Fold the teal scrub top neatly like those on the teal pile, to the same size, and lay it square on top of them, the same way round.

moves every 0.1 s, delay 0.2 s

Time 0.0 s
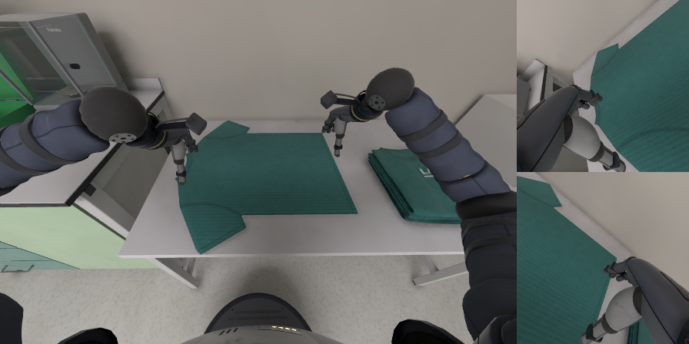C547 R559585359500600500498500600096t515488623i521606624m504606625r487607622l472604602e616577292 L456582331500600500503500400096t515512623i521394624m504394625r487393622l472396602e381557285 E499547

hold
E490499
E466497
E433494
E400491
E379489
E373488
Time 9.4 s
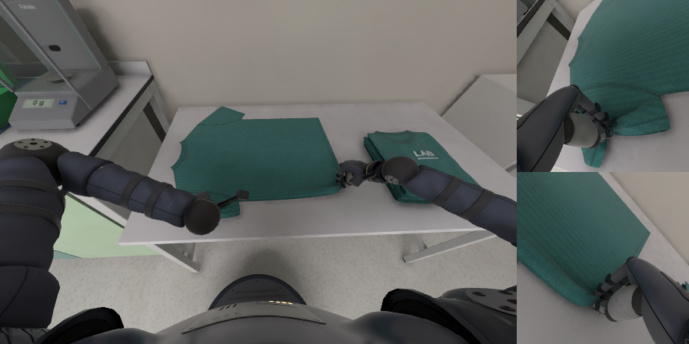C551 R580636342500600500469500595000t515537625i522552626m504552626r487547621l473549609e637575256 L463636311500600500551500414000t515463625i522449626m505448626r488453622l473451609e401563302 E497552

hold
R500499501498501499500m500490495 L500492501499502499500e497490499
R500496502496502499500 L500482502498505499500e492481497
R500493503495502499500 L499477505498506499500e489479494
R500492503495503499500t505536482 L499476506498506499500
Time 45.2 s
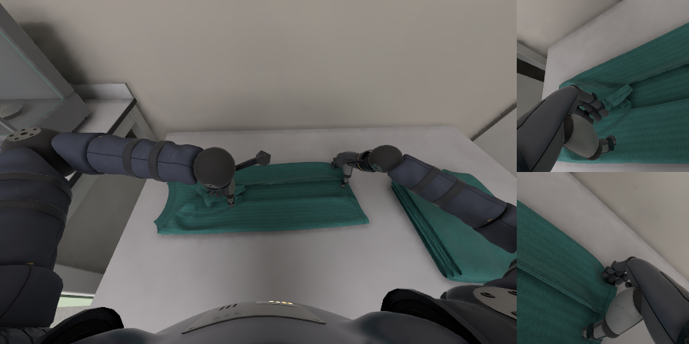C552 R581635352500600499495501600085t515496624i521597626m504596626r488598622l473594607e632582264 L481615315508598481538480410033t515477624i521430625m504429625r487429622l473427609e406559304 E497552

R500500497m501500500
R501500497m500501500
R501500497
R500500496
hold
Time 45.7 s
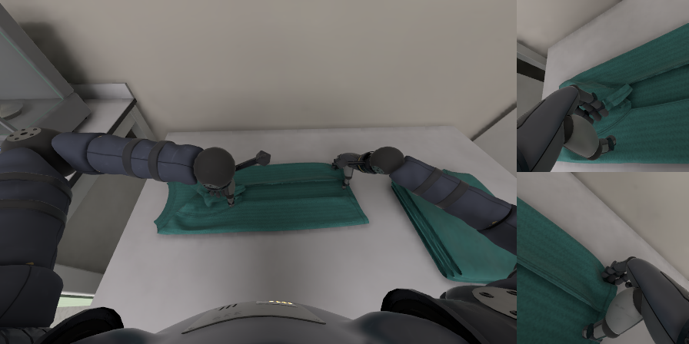C552 R581635350500600499495501600086t515496624i521597626m504597625r488598622l473594607e633581263 L481615315508598481538479410033t515477624i521430625m504429625r487429622l473427609e406559304 E497552

R500500498i500500499
hold
R500496498500499500500
R500491497
R500484495500498500500i500500501
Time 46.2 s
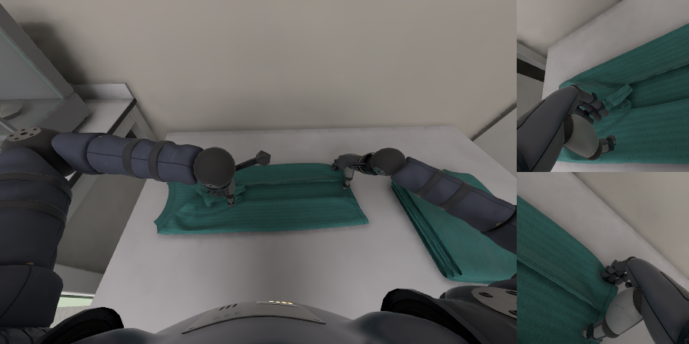C552 R581635349500600499494501600086t515496624i521597625m504597625r488598622l473594607e633580262 L481615315508598481538479410033t515477624i521430625m504429625r487429622l473427609e406559304 E497552

R500478493500496500500
R500475492501496500500
R500476492501496500500
R500482494500497500500
R500488496500498500500
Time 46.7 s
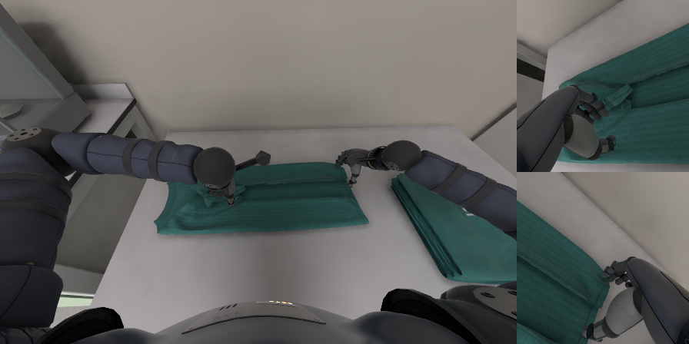C552 R581623345500600500488500599086t515496624i521597626m504597625r488598622l473594607e636573259 L481615315508598481538479410033t515477624i521430625m504429625r487429622l473427609e406559304 E497552

R501494498
hold
hold
hold
R499500501
R498500501500499500500 B500500497
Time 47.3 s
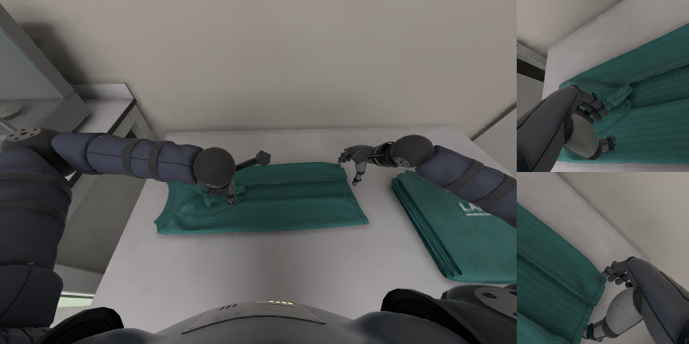C552 R581620344500600500487500599086t515496624i521597626m504597625r488598622l473594607e637571258 L481615315508598481538479410033t515477624i521430625m504429625r487429622l473427609e406559304 E497552

R497500501 L502500500500501500500 B500500494
R496500502 L504500501 B500500491
R495500503500499500500 L504500501500501500500 B500500489
R494500504500498500500 L504500501500502500500 B500500486
R492500505500498500500 L504500501 B500500484
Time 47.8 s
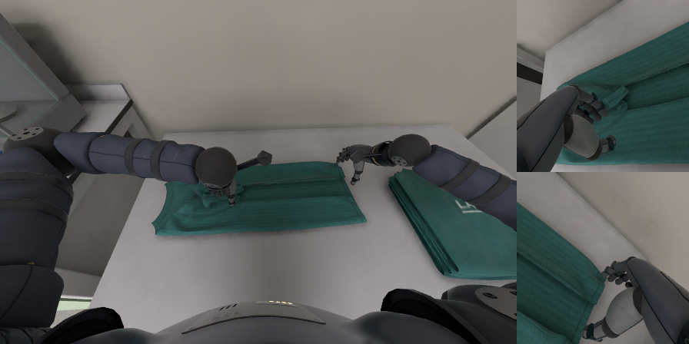C552 R579620345500600500485500599086t515496624i521597626m504597625r488598622l473594607e636573260 L482615315508598481537479410033t515477624i521430625m504429625r487429622l473427609e407559305 E497552

R489500506500498500500 L504499501500501500500 B500500482
R487500508500497500500 L503499500 B500500481
R485500509500496500500 L502500500500501500500 B500500480
R483500509500496500500 L502500501 B500500478
R482499509500496500500 L502500501 B500500477
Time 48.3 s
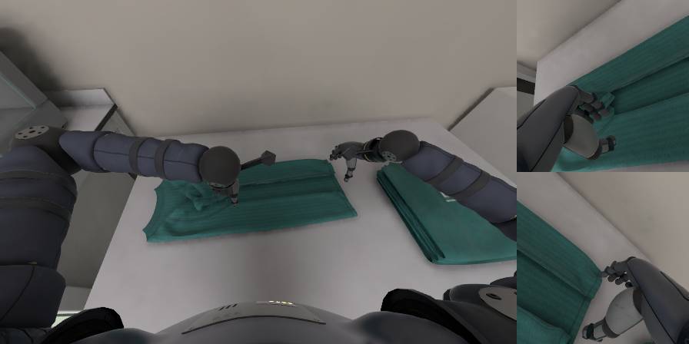C552 R573620349500600500480500598086t515496624i521597626m504597625r488598622l473594607e632579266 L483615315507598481535479409033t515477624i521430625m504429625r487429622l473427609e408559306 E497552

R481500509500496500500e490508516 L502500500 B500500477
R480500509500496500500 B500500478
R479500509500496500500 B500500478
R479500509500496500500 B500500478
R480500508500496500500 B500500479
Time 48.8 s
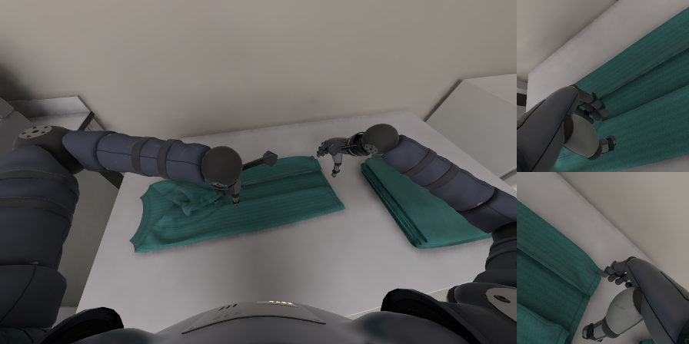C552 R562621354500600499472501596086t515496624i521597626m504597625r488598622l473594607e626584275 L484615315507598481535479409033t515477624i521430625m504429625r487429622l473427609e409560306 E497552

R480500507500496500500 L499500500 B500500480
R480499507501496500500 L498500499 B500500482
R481500507501496500500 L497500499 B500500484
R483500506500496500500 L497500499500499500500 B500500487
R485499505500497500500 L497500500 B500500489
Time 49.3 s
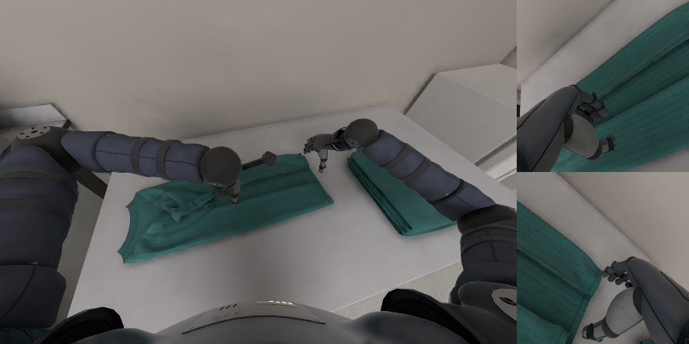C552 R552621358500600500465500594086t515496624i521597626m504597625r488598622l473594607e619588283 L484615315507598481535479409033t515477624i521430625m504429625r487429622l473427609e408560306 E497552

R487500504500498501500 L496500500500499500500 B500500492
R489500503500498501500 L496500499500499500500 B500500494
R491499502500498500500 L496499498500498500500
R493499502 L496499499
R495500502500499500500 L496500499
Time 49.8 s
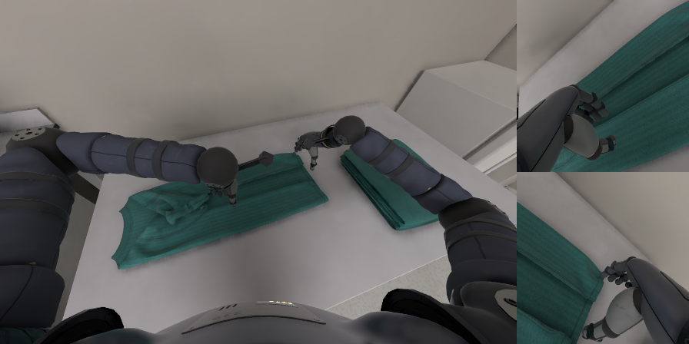C552 R545620360500600500460500592086t515496624i521597626m504597625r488598622l473594607e614590287 L482615315508598481537479409033t515477624i521430625m504429625r487429622l473427609e407560305 E497552

R496501501 L497500499500499500500
R498500500
hold
hold
Rt500503501i500501500r500499500l499500500 Lt500501500i500498500m500499500r500498500l500498500
R500500499500499500500t500511501i500492500m500491500r500491500l500490502 L501500501500501500500t500504500i500496500m500496500r500496500l500496500
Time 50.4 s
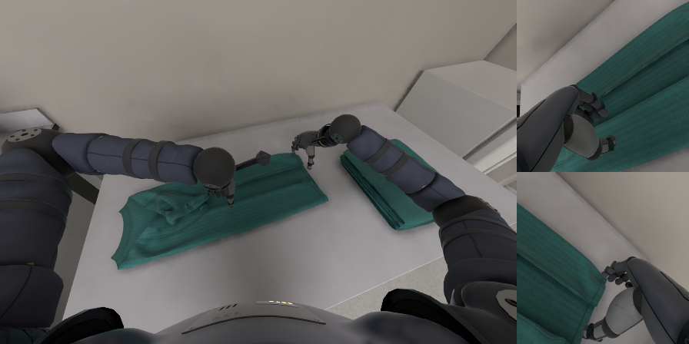C552 R543620361500600500460500592086t515496624i521597626m504597625r488598622l473594607e613591289 L480615314508598481538479410033t515477624i521430625m504429625r487429622l473427609e406560304 E497552

Rt500513500i500489500m500488500r500488500l500487502 L502500502
R501500498500498500500m500488500r500488500l500488501 L504500504501503500500
R501500497500496500500t500509500i500490500m500488500r500488500 L506500506501505500500
R501500495500494500500t499510500i500490500m500488500r500488500l499500499 L509500508501506499500
R502500494500493500500t500509500i500490500m500495500r500495500l500498499 L511500510501507499500
R503500493500492500500t500502500i500495500m500496500r500495500 L513500512501509499500
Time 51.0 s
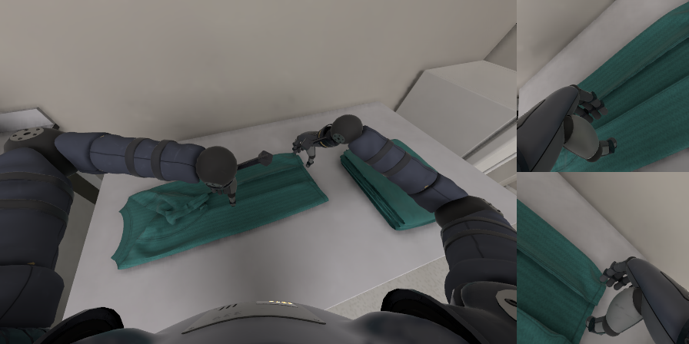C552 R544620360500600500455500589056t515511625i521583626m504581626r488582622l473579610e615590287 L483615317507598481533480408040t515481624i521426625m504425625r487425622l473423609e407560305 E497552

R503500492500491500500t500503500i500496500 L515500515502510500500
R503500491500490500500t500503499i500497499m500496499 L518500518502511500500
R504499490500489500500t500502500i500499500m500499500 L520500520502513499500
R504499488500488500500t500501500 L522500522502514499500
R505500487500487500500 L524501523502515499500
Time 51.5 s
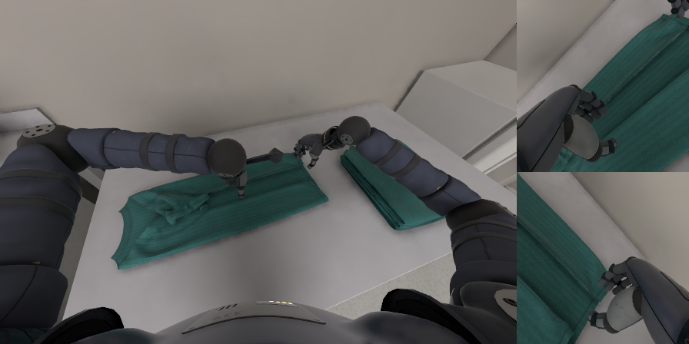C552 R545621356500600500441500581040t515519624i521574625m504574625r488575622l473577609e619588284 L491615325504598483515482403041t515481624i521426625m504425625r487425622l473423609e412559307 E497552

R505500486500486501500 L526501525503515498500e515497506
R505500486500485501500 L527502527503516498500
R505500485500485500500 L528502528503517499500
R505501485499484500500 L529503528503518499500
R505501485499484500500 L529503529503518498500
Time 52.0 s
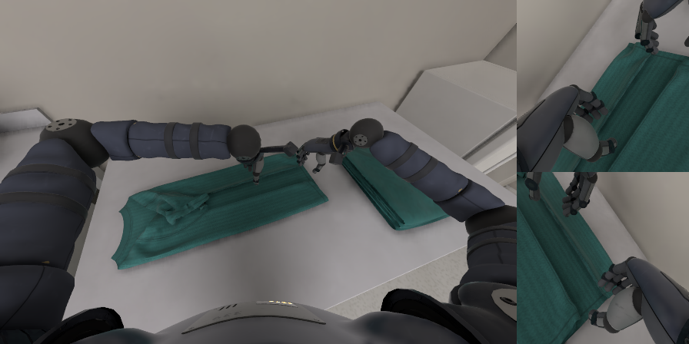C552 R548620348500600500422499562041t515519624i521575626m504574626r488575622l473577609e623585279 L505616339501599486486486402041t515481624i521426625m504425625r487425622l473423609e421559311 E497552

R506502485500484500500 L529504529503518498500
R506502485500484500500 L528504528503518498500
R505502485500484500500 L527505526503518498500
R504502486500484500500 L526506524503518498500e522504503
R504503487500484500500 L524506523503518499500
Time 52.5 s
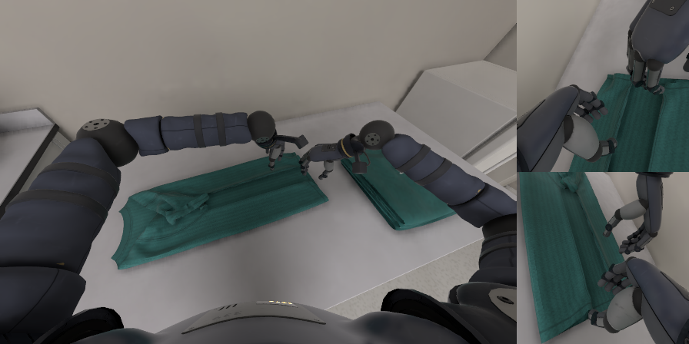C552 R551621340500600500407500536041t515519624i521575626m504574626r488575622l473577609e626584275 L520618355499600491453491412041t515481624i521426625m504425625r487425622l473423609e433562314 E497552

R504503489499484500500 L521505521503517499500
R504504490499485500500 L519506519503516498500
R502504492500486500500 L516507516503516498500
R502504493500487500500 L513507513503515499500
R502504494500487500500 L511506511503514499500
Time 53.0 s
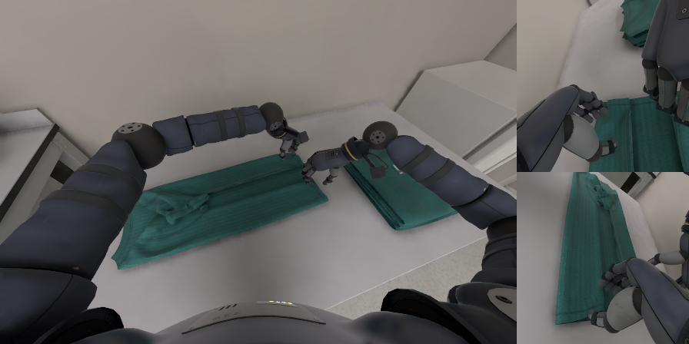C552 R553623334500600500400500507041t515519624i521575626m504574626r488575622l473577609e626584275 L532621367499600496427496432041t515481624i521426625m504425625r487425622l473423609e445566314 E497552

R502504495500488500500 L509507508502513499500
R501504496500491500500 L506506506502510499500
R500504497500494500500 L504506504501507500500
R500504498 L503505503
R500503499 L502505502
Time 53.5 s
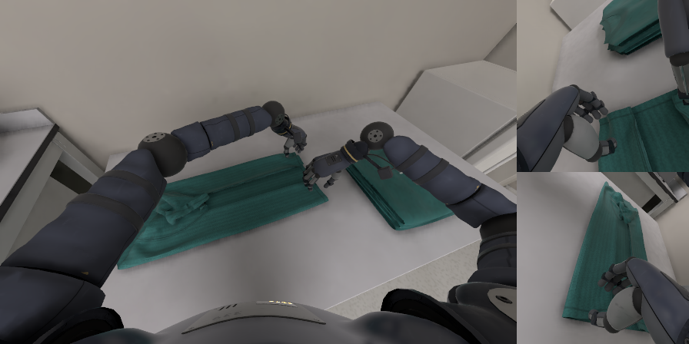C552 R554625331500600500401500486041t515519624i521575626m504574626r488575622l473577609e625585276 L537625372500600500413500450041t515481624i521426625m504425625r487425622l473423609e453570313 E497552

R500503499 L501504501
L500503501
R500501500
L500501500
hold
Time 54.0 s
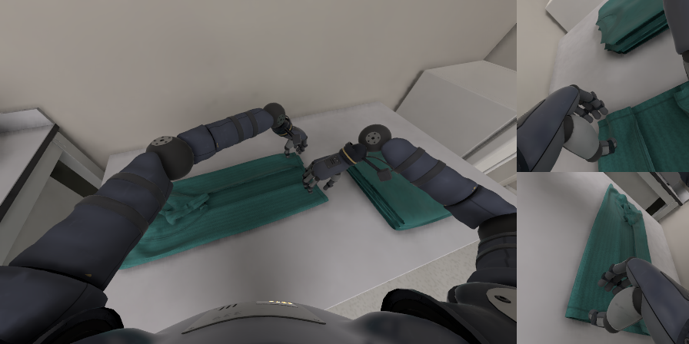C552 R554627330499600500401500485041t515519624i521575626m504574626r488575622l473577609e625586276 L538627373500600500412500452041t515481624i521426625m504425625r487425622l473423609e455571313 E497552

R500500500
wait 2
R500502500 L500502500
R500506500 L499505500
R500510501 L499510499
R500513501 L499513500
